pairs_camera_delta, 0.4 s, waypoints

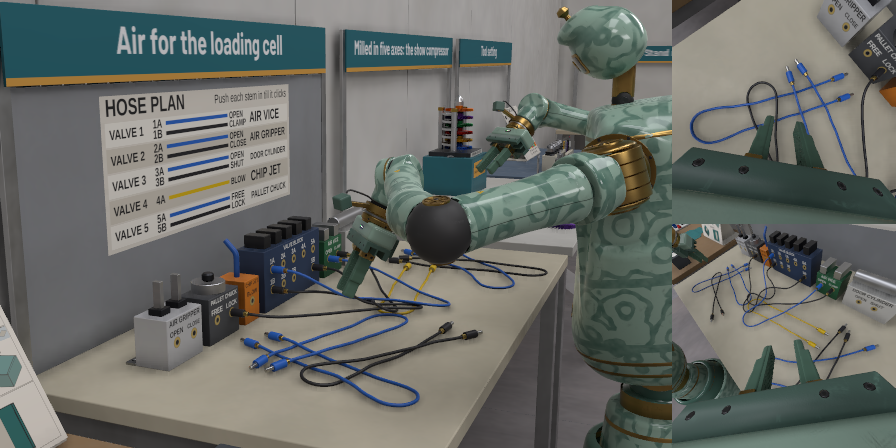R 372 -139 2020, -65 71 -26, -52 -16 84, 28. L 20 110 1422, -43 90 8, -23 -20 95, 28. Base. Camera 532, 0 -98 -20

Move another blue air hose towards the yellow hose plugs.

R: position x=+0 y=+0 z=+0 | L: position x=+54 y=+15 z=-73 rotation rx=+3.1 ry=-24.8 rz=-12.6 | base forward=+0 left=+0 turn_left=+0.0
